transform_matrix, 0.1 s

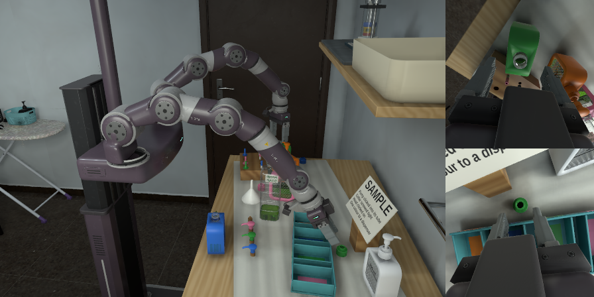R 691 -178 78, 54 -2 -84, -4 -100 0, 44. L 515 421 163, 0 0 -100, 60 -80 0, 80. Base. Camera 518 -1069 742, -16 90 -40, 99 17 -3
right matrix: 0.838 -0.041 0.544 0.691 -0.035 -0.999 -0.021 -0.178 0.544 -0.001 -0.839 0.078; gripper: 0.044
left matrix: 0.801 0.598 0.005 0.515 0.598 -0.801 0.004 0.421 0.006 0.000 -1.000 0.163; gripper: 0.080
base: 0.000 0.000 0.000

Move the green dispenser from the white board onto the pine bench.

right matrix: 0.838 -0.041 0.544 0.691 -0.036 -0.999 -0.021 -0.179 0.544 -0.002 -0.839 0.078
left matrix: 0.801 0.598 0.003 0.516 0.598 -0.801 0.003 0.421 0.004 -0.001 -1.000 0.125
